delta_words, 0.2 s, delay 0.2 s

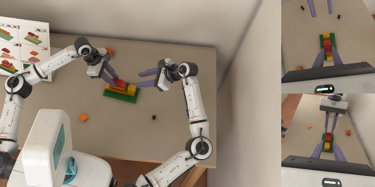R 29 1363 739, -70 69 19, 26 0 97, 42. L -87 1434 772, 45 89 -12, -27 1 -96, 30. Base. Camera 1520, 2 90 44, 100 -2 0

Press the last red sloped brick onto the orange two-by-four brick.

R down 1 L down 1 tipaway 0 open 12 B500500500
